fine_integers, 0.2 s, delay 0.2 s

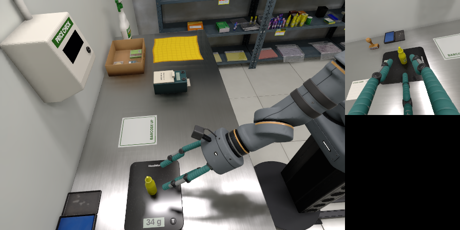R 661 182 106, 80 5 -60, 35 -85 40, 60. Base. Camera 638 420 632, 1 -66 -75, -100 6 -6
66143,18204,10576,25332,7608,12878,5954,0,0,0

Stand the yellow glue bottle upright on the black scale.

62830,17957,13933,25363,7595,12824,5955,3,0,-1
